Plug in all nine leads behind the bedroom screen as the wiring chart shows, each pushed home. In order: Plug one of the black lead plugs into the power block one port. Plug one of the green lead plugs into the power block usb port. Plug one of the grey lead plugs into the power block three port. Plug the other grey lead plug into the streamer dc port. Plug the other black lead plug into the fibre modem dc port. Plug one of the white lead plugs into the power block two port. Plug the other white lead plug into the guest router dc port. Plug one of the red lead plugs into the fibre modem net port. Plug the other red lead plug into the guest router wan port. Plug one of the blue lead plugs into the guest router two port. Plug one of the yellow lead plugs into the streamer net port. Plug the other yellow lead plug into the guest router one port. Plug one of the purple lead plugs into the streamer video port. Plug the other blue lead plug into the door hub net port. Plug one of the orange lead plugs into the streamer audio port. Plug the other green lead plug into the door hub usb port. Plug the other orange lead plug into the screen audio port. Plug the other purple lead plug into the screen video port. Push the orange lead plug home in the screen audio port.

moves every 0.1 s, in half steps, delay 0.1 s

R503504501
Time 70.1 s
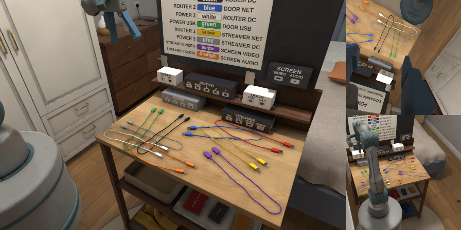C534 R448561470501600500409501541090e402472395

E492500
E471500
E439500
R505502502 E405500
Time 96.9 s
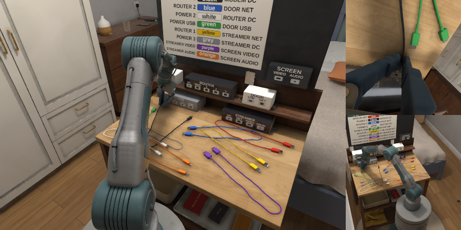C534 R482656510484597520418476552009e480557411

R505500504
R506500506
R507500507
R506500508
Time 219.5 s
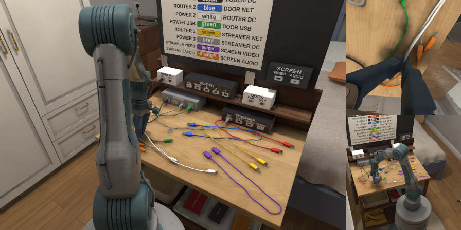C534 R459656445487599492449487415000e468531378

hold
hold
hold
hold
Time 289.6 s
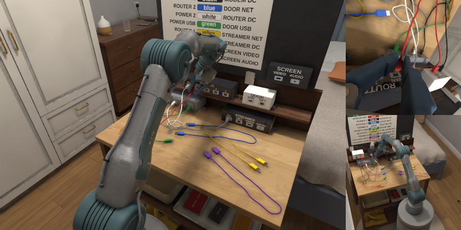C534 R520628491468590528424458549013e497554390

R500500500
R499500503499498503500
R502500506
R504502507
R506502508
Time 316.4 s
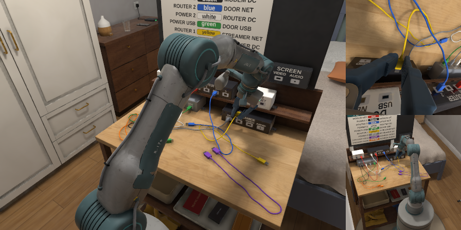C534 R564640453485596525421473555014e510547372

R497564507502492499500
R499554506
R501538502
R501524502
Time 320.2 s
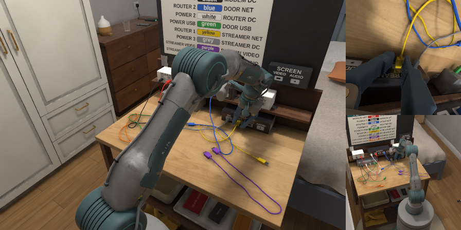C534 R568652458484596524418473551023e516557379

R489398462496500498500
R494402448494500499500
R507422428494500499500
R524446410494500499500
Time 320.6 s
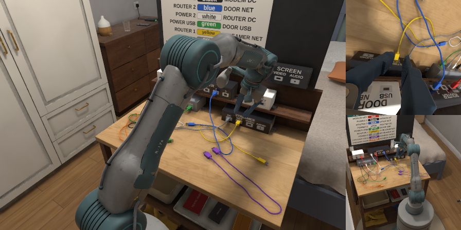C534 R567632450485596523418475551023e510547372

R535468397
R541482393496500498500
R543490392
R543490395494500499500
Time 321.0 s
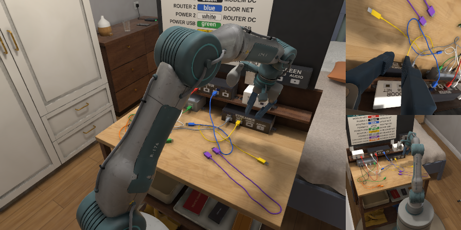C534 R573624430486597520418477552023e509541361

R544492396494500499500
R541492403
R534494417496502498500
R524494438
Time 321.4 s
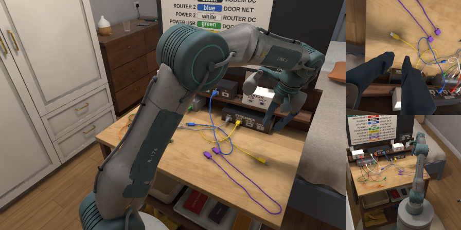C534 R582622409487597518417479552023e510538352

R513498462496500498500
hold
R499500496
hold
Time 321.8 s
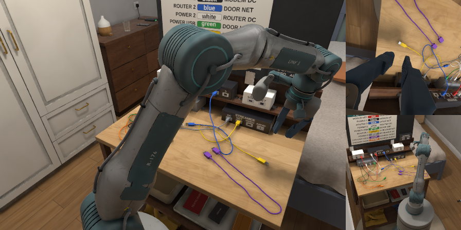C534 R586621400488598517418481553023e511538349

hold
R496508501500514500500
R492518503500528500500
R491526504501544502500
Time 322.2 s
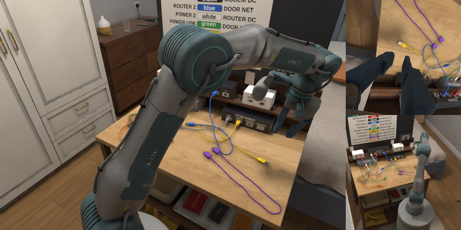C534 R586621400488598517419481556023e511537349

R489530506501552502500
R489534505501558501500
R489534507500558500500
R489534505500558500500
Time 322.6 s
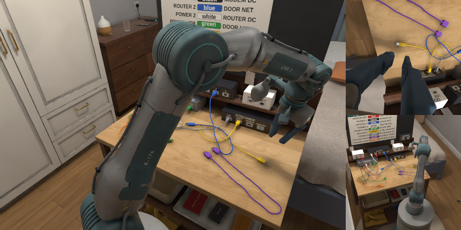C534 R585627402494598520444480580023e508536348

R491534504503558499500
R490534504503558499500
R490532506502558501500
R489534504502558500500
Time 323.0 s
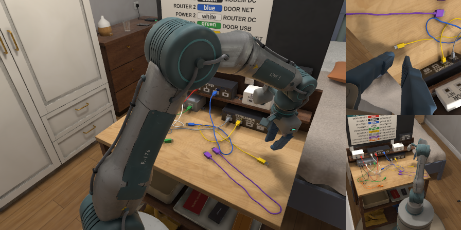C534 R583634403502597522482478596023e505534348

R490534503502558498500
R488534504502558498500
R488532504500558500500
R490534502500558500500
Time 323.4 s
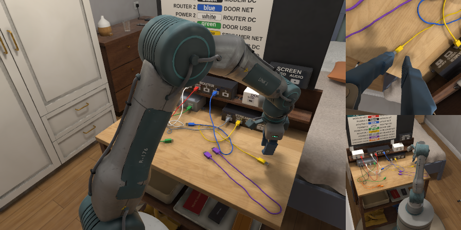C534 R581641404512597521522477595023e503533349

R491534503502556499500
R490530503501552497500
R489526502501544497500
R493518500502532499500
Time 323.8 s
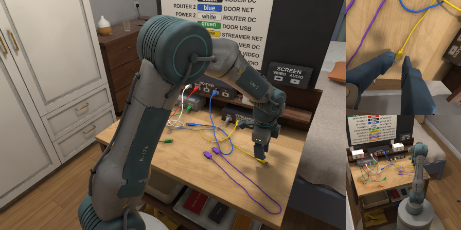C534 R580648405519597515557476578023e502534351

R494512500500518500500
R497504500500510500500
R497502500
hold
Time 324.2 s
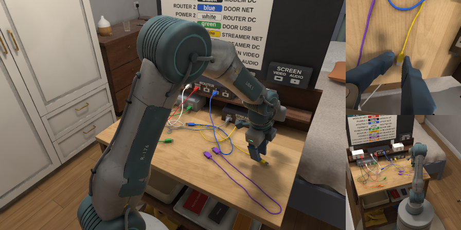C534 R579651406522597512569476568023e502534353

hold
R497502500500502500500
hold
hold
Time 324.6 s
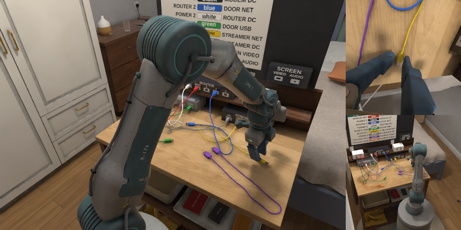C534 R579651406522597512570476567023e502534353

R499500499
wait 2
R504518504499500499500
R510536509498498496500
R509546511
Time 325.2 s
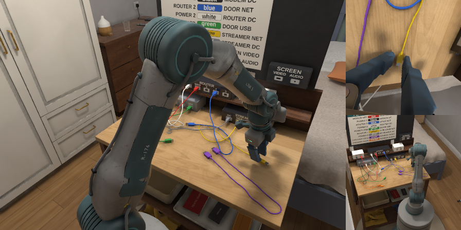C534 R580653406522597512570476567023e503535354

R503538506499500499494
R500524500
R500514500
hold
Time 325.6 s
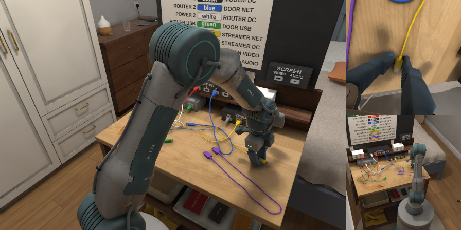C534 R581659407523597511570476568017e507538357

R499506499
R499506499500500500497
hold
R499506499499500499497
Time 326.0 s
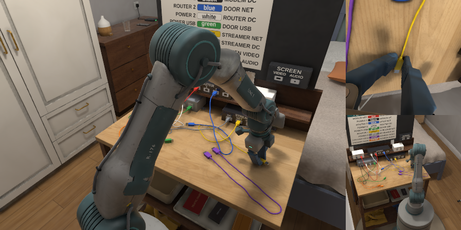C534 R581660407523597511570476567015e507538357

hold
R499506499500500500492
R499506499500500500492
R499506499500500500493
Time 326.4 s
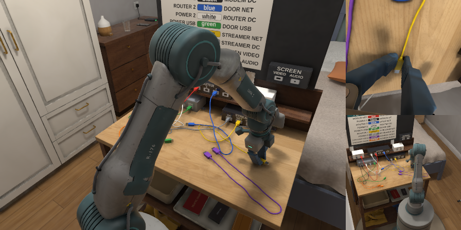C534 R581660407523597511570476567014e507538357

hold
R499500499
R499492499
R499480499
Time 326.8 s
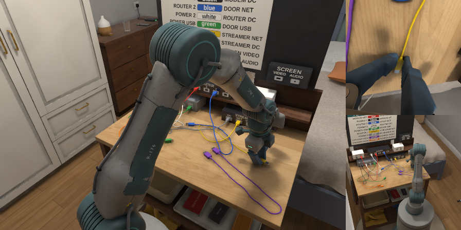C534 R582659407523597511570476568014e507538357

R497468500
R497472500
hold
hold
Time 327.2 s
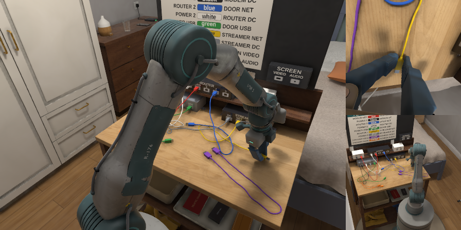C534 R581654408523597511570476568014e505536356

R499500499
hold
hold
R490484510501490499500
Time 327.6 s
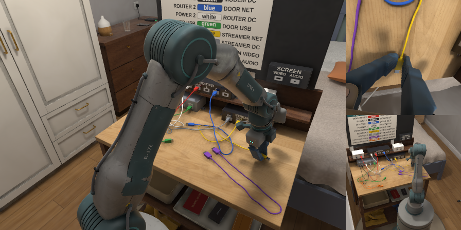C534 R582654408523597511570476568014e505536356

R482462522501476499500
R469436537501462499500
R463422548501452499500
R456414558502444499500
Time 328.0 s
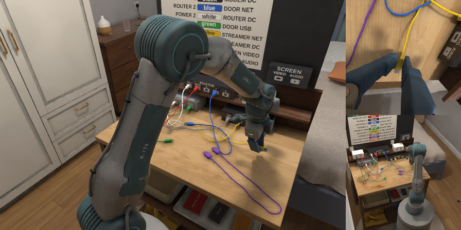C534 R578645413522596516555475580014e501534354

R452416562502440499500
R446426571503438501500
R440442579504436500500
R432464586504438501500
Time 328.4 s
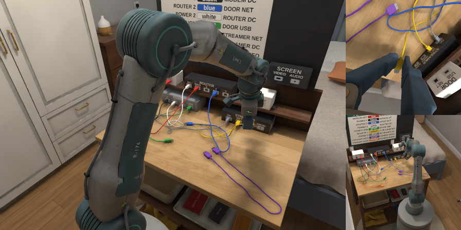C534 R568628427514596524517474595014e494531352

R426480591504438499500
R425492595504440500500
R425498595504440502500
R424502594504440503500
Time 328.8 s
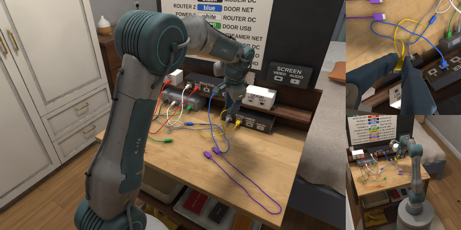C534 R553624445503596529474473593014e492532358

R424504594504440501500
R424502594504442502500
R426502594504442502500
R431504589503446502500
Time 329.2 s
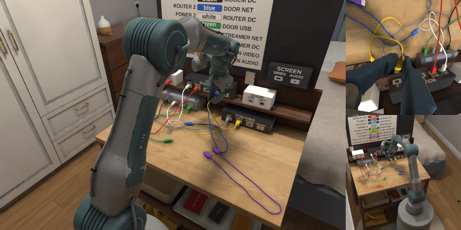C534 R538624465490595529439471574014e493537369

R439508580503452503500
R463518566503466503500
R489528550501480502500
R506526533
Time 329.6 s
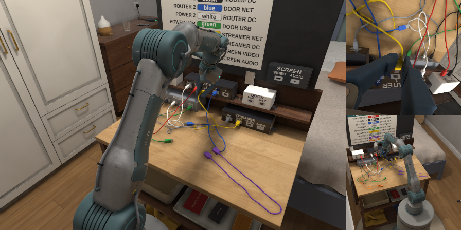C534 R528626481481595525420470552014e494546382

R509514520
R507504510
R503504505
hold
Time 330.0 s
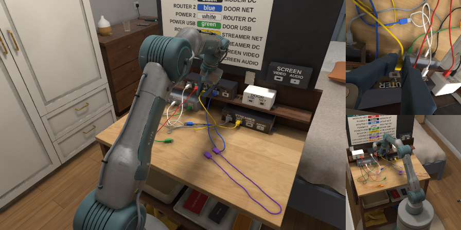C534 R530629485480595525419470550014e497551387

hold
hold
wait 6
R501500497
hold
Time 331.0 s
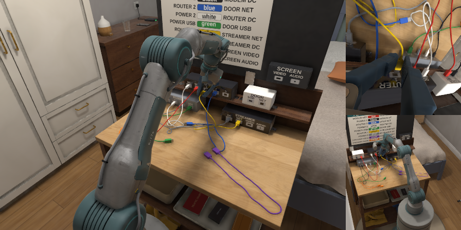C534 R530629485480595525419470550014e497551387

hold
hold
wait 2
R501502502
R503502505
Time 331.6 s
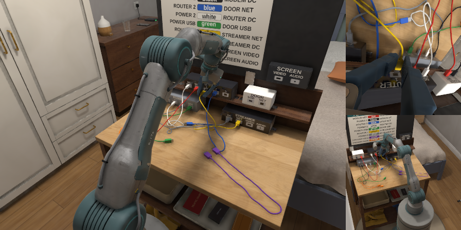C534 R530629485480595525419470550014e497551387

R504502507
R504500507
R506500508
R506500508
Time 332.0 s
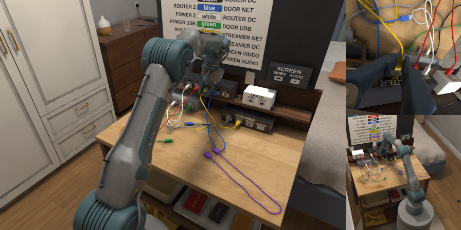C534 R532629487480595525419470550014e498553389

R507502510
R508502512
R508502512503500501500
R509502513
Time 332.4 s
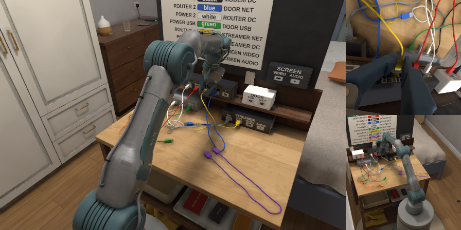C534 R533629488480595524419470551014e499555391

hold
hold
R501502502
R499502498
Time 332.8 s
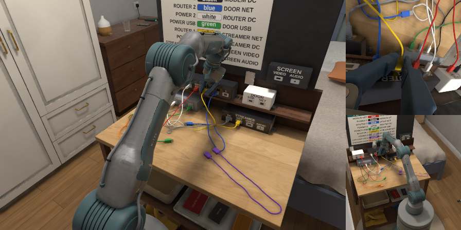C534 R533629489480595525419469550014e500557392

R498502497
hold
hold
R499502498500500500510
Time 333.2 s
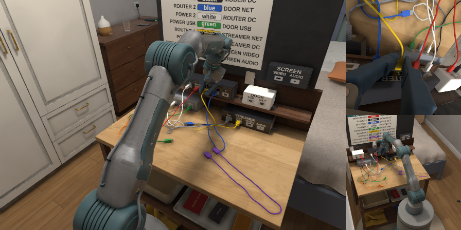C534 R533629489480595526419469550014e499556391

R499502498500500500509
hold
hold
R498498494
R498480482499500498500
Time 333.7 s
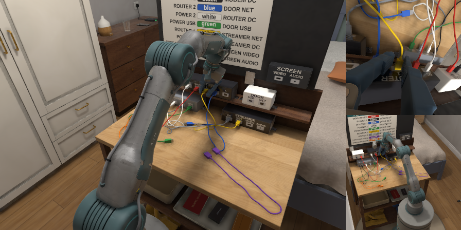C534 R533629489480595526419469550023e500556391

R494460466498500497500
R476454436497500495500
R460466411495500496500
R467480394495500496500
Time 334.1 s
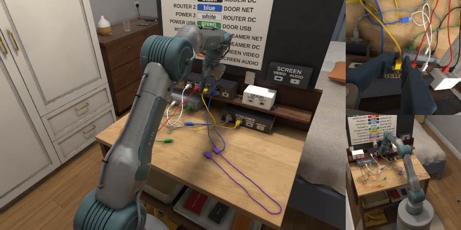C534 R532623483482595524419471551023e496549385

R490490389493500497500
R515498386493500497500
R525502387493500497500
R532504387495500496500
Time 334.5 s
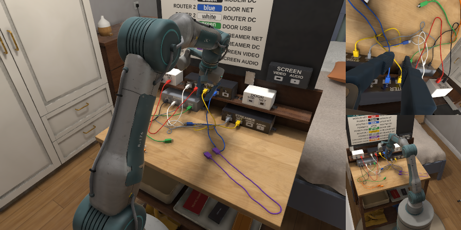C534 R529620461484596521418475552023e490536369

R534504388495500496500
R532504394493502497500
R529504403493500497500
R524502426495500496500
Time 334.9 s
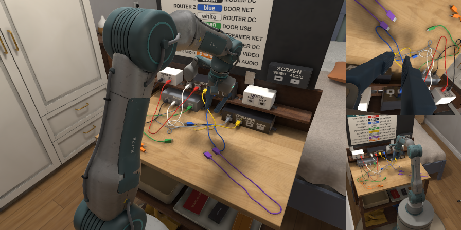C534 R535620438486597519418478553023e487530356

R516502448
R507502474496500498500
hold
R499502498
